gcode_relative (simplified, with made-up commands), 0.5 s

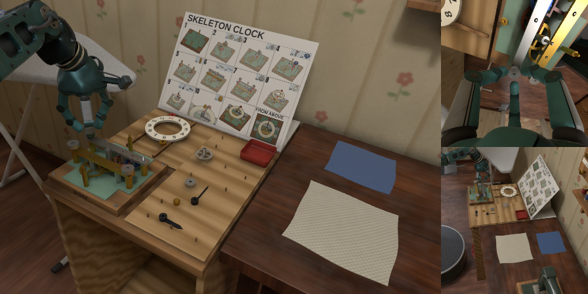R 369 279 850, -1 -1 -100, -97 -23 1, 27, tips 0 -22 152, 19 11 152, -19 11 152. Base. Camera 169 -356 1263, 56 59 -58, 76 -64 9

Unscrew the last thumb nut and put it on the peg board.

G91 G1 X0.1 Y0.7 Z0.3 A0.1 B-0.6 C-58.9 S30.4
M100 (thumb) 0.0 -2.0 1.3
